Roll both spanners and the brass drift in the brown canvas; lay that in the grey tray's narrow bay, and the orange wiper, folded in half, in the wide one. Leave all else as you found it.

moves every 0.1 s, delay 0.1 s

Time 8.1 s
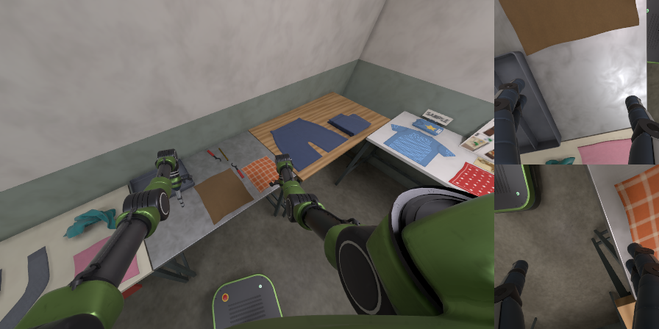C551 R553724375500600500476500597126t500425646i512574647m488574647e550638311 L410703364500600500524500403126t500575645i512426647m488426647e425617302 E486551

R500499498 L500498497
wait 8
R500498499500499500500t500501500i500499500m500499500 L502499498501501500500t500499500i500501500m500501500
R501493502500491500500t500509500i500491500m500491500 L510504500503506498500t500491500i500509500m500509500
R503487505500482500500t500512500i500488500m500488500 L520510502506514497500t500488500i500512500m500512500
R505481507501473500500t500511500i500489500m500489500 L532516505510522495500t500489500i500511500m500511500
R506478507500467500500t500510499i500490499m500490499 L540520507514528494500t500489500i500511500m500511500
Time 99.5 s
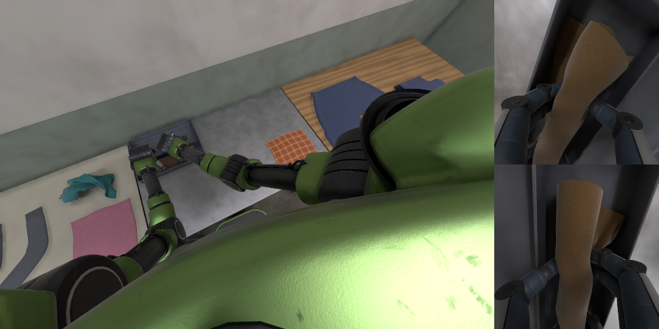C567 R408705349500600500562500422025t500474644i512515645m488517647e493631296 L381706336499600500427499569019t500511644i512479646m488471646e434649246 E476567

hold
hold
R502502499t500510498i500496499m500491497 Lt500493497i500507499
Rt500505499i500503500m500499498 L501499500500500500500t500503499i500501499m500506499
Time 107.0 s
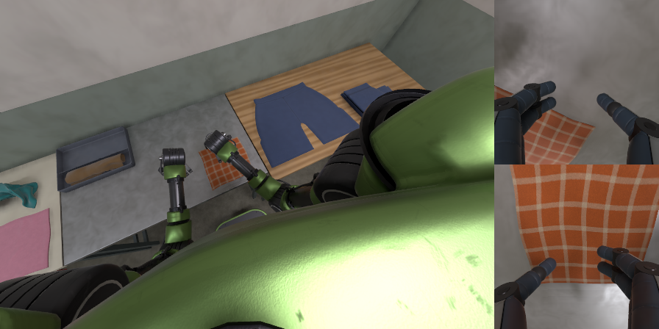C567 R462695346500600500549500413054t500464646i512535647m488535647e539652276 L419695327500600500428500570054t500536645i512465647m488466646e446652230 E476567

B487454500
B490461500
B492469500
B494477501
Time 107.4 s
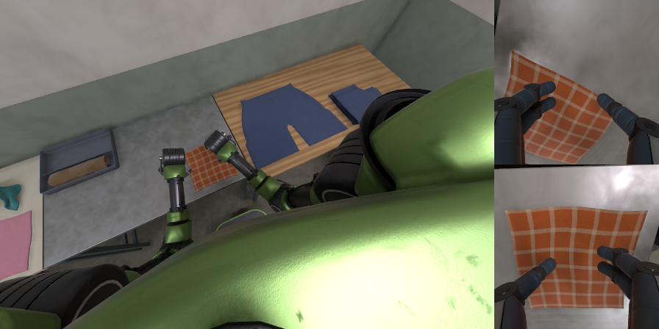C567 R462695346500600500549500413054t500464646i512535647m488535647e537652276 L419694327500600500428500570054t500536645i512465647m488466646e444652230 E476567

B495485500
B498492500
hold
hold
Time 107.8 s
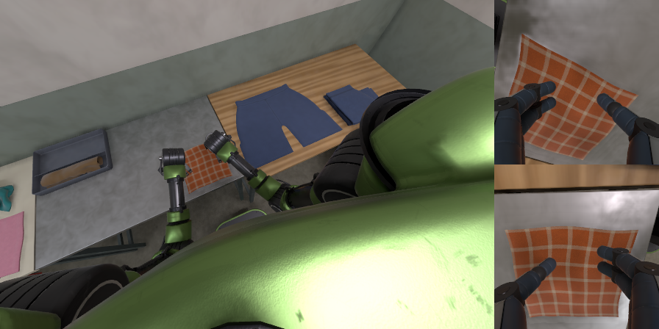C567 R462695346500600500549500413054t500464646i512535647m488535647e536652276 L419695327500600500428500570054t500536645i512465647m488466646e443652230 E476567

hold
hold
hold
R503506499t500503500i500497500m500498500 L503506499t500498500i500502500m500502500
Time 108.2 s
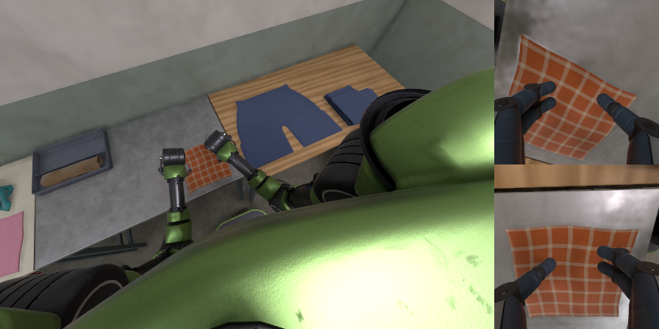C567 R463695346500600500549500413054t500464646i512535647m488535647e537652276 L419695327500600500428500570054t500536645i512465647m488466646e444652230 E476567

R504514499t500505500i500495500m500495500 L503514498t500495500i500505500m500505500
R506524498500501500500 L504523498500501500500
R506528498t500505500i500495500m500495500 L504527498t500495500i500505500m500505500
R505528498t500505500i500495500m500495500 L504528498t500495500i500505500m500504500
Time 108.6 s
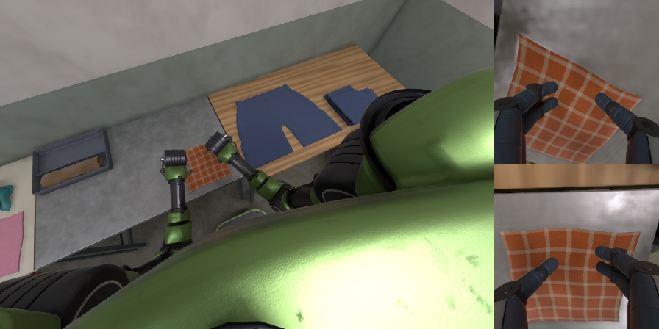C567 R464700346500600500548500412046t500468646i512531647m488531647e538652275 L420700327500600500428500570046t500532645i512468647m488469646e444652229 E476567

R504524499t500502500i500499500m500499500 L503525498t500499500i500501500m500501500
R503521500t500505499i500496499m500496499 L502521499500500500500t500496500i500503500m500503500
R502518500t500502500i500498500m500499500 L501518499t500498500i500503500
R501512499t500506499i500495499m500496499 L500512499t500496499i500503499
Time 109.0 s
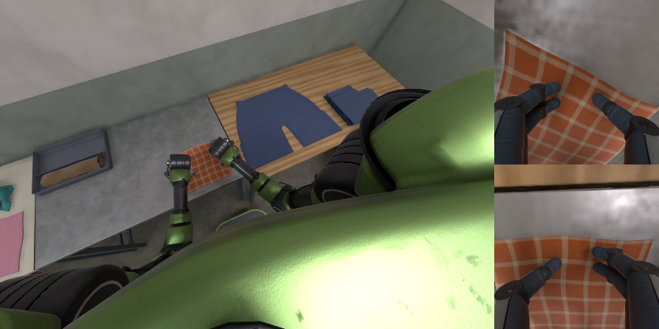C567 R465707346500600500548500412040t500472645i512528647m488528647e539652274 L421707327500600500429500570040t500529645i512471647m488472646e444652228 E476567

R500507499t500501500i500499500m500499500 L500506499t500499500i500502500
Rt500499500 Lt500501500
Rt500497501m500500501 Lt500501501
Rt500497501i500502501 Lm500500501
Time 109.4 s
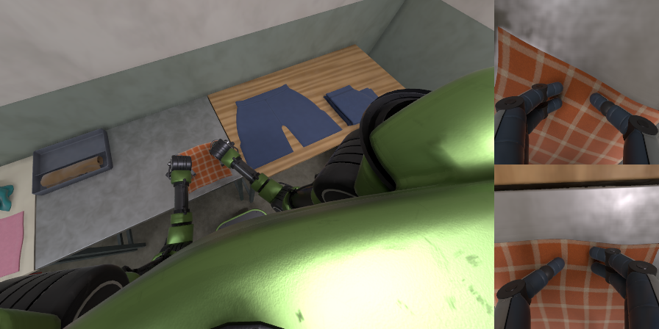C567 R465710346500600500548500412034t500475645i512525646m488526646e538652275 L421710327500600500429500570035t500527645i512474646m488474646e444652229 E476567

Rt500497501 L500502500
Rt500504501i500497501m500496501 Lt500495500i500504501m500504501
Rt500504500
Rt500505500i500496500m500495500 Lt500495500i500504500m500505500
R501503499t500505500i500495500m500495500 Lt500495500i500505500m500505500
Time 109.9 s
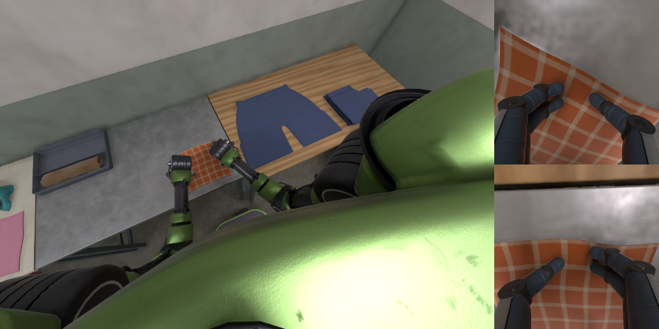C567 R464710347500600500548500412031t500476646i512524646m488524647e538652275 L421710327500600500429500570030t500524646i512477646m488476647e444652229 E476567

Rt500505500i500495500m500495500 Lt500495500i500505500m500505500
Rt500505500m500495500 Lt500495500m500505500
Rt500505500i500496500m500495500 Lt500495500i500504500m500505500
Rt500504500i500496500m500495500 Lt500495500i500504500m500504500
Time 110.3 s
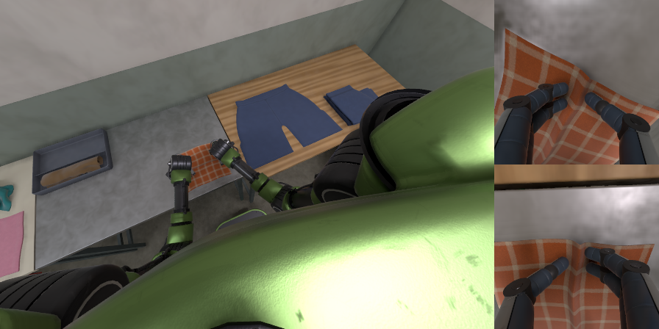C567 R464710346500600500548500412020t500482645i512518646m488518646e538652275 L421710327500600500429500570020t500519645i512482646m488482646e444652229 E476567

Rt500504500m500496500 Lt500495500i500504500m500504500
Rt500504500i500496500m500496500 Lt500495500i500504500m500504500
Rt500504501i500497501m500496501 Lt500495500i500504500m500504500
Rt500504501i500497501m500496501 Lt500495500m500504500
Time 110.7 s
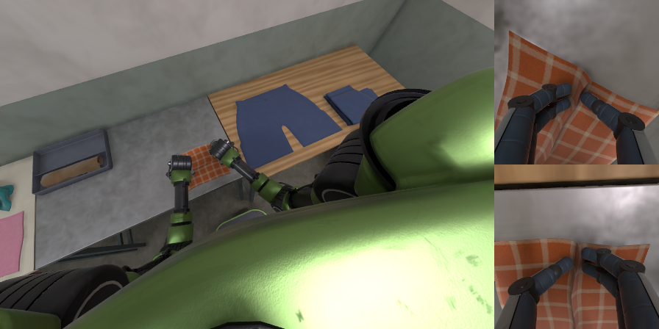C567 R464710346500600500548500412008t500488645i512513646m488513646e538652275 L421710327500600500429500570010t500513645i512486646m488486646e444652229 E476567

Rt500504501i500497501m500496501 Lt500495500i500504500m500504500
Rt500505500i500496500m500495500 Lt500495500m500504500
Rt500505500i500495500m500494500 Lt500495500i500504500m500504500
Rt500502500i500495500m500494500 Lt500495500i500504500m500504500
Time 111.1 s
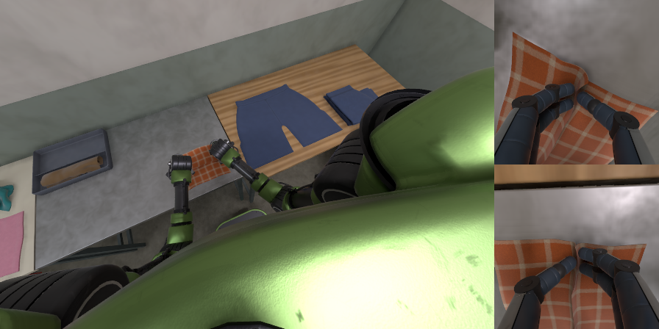C567 R464709346500600500548500412002t500491646i512510647m488510647e538652275 L421710327500600500429500570002t500508646i512489646m488489646e444652229 E476567

Rt500501499i500494500m500498499 Lt500494500i500504500m500505500
Ri500493499 Li500505500m500505500
Ri500493499 Lt500498499i500506500m500506500
Rt500506498i500496498m500495498 Li500507499m500507499
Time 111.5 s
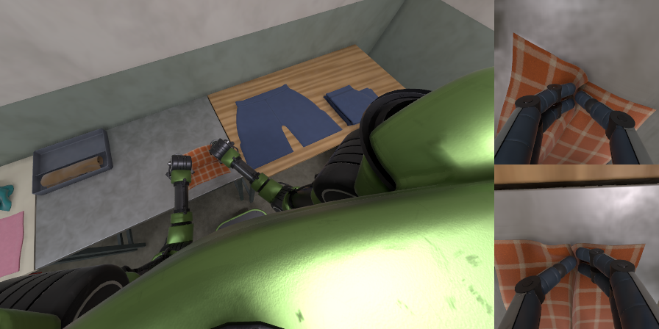C567 R464709346500600500548500412000t500491646i512507647m488508647e538652275 L421709328500600501429499570000t500506647i512490647m488491648e444652229 E476567

Rt500514493i500491495m500488495 Lt500492497i500505498m500506498
Rt500522489i500485492m500482492 Lt500483492i500510495m500511495
Rt500524487i500482491m500481491 Lt500475487i500516492m500516491
Lt500474485i500518491m500519490
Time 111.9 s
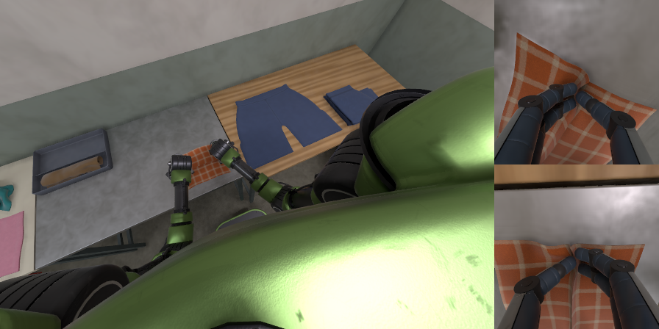C567 R464710346500600500548500412000t500491646i512506647m488508647e538652275 L421709327500600500429500570000t500506647i512492647m488493648e444652229 E476567

R502500498 L500501497i500518491
R502496499 L500496497
R501491499 L500491498
R501486499 L500486499
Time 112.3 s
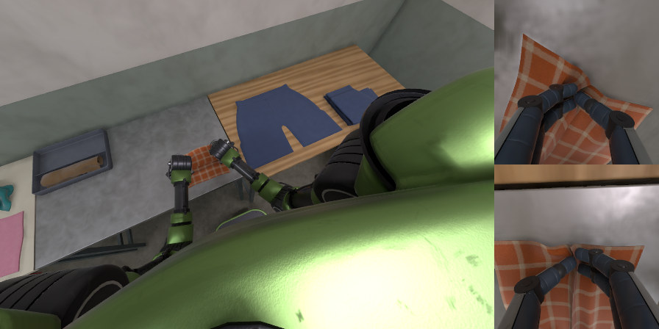C567 R465709346500600500548500412000t500491646i512506647m488507647e539652274 L421709327500600500429500570000t500505646i512493647m488493647e444652229 E476567

R501483499 L500483499
R501484499 L500483499
R501487499 L500487499
L500492499
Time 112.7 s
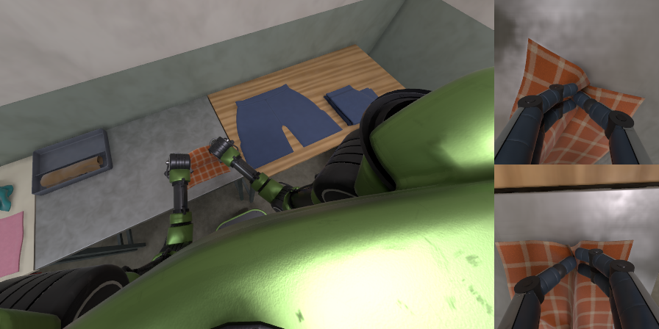C567 R465704346500600500548500412000t500491646i512506647m488507647e539652274 L421704327500600500429500570000t500504646i512493647m488493647e444652229 E476567

hold
hold
hold
R499488499501500501500 L499489499501500501500
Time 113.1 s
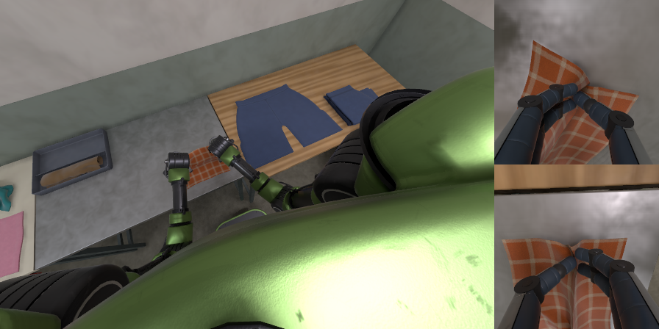C567 R465703346500600500548500412000t500491646i512506647m488507647e539652274 L421703326500600500429500570000t500504646i512493647m488493647e444652229 E476567

R498477500502500501500 L497477499502500501500
R496463500503500502500 L494463499503500502500
R494454499504500502500 L491454498504500502500
R490449494505500502500 L488450493505500502500
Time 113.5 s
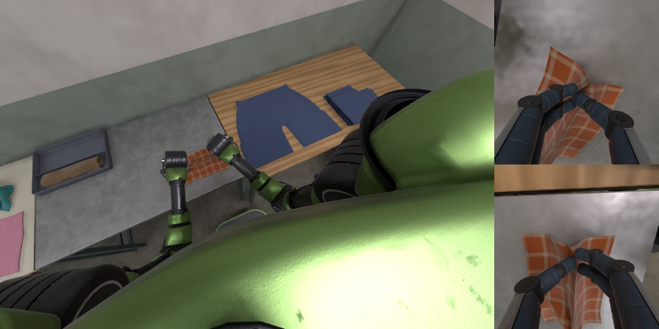C567 R464695346499600502548503412000t500491646i512506647m488507647e539652274 L420695327499600502429498570000t500504646i512493647m488493647e444652228 E476567

R487450487506500502500 L485450486505500502500
R482458475505499502500 L481458473505499503500
R478468464505499502500 L477468461505498503500
R475480455504498502500 L475480451504498503500
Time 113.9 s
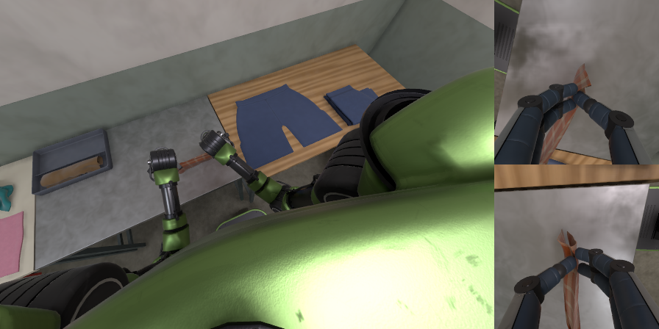C567 R458679340496599509548510413000t500491646i512506647m488507647e537652274 L414679320496600509428491569000t500504646i512493647m488493647e445653222 E476567

R473489450504498502500 L473489446504498502500
R473495448504498501500 L473495444503498502500
R474497449504498501500 L474498445503497502500
R477499455503498501500 L477499451503497502500
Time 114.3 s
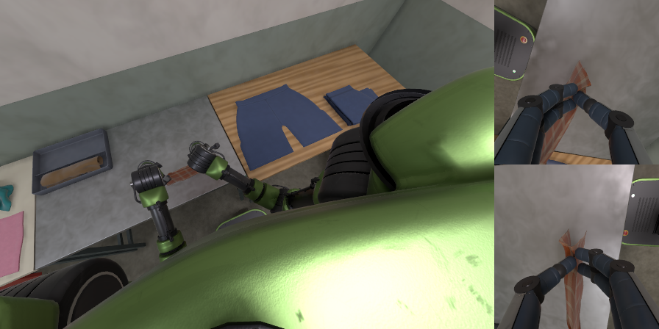C567 R450676326494599513550515414000t500491646i512506647m488507647e537652272 L406676306495599513427487568000t500504646i512493647m488493647e449652212 E476567

R482499463502498501500 L482499460
R489500476501499501500 L489499474
hold
L498500495500500501500
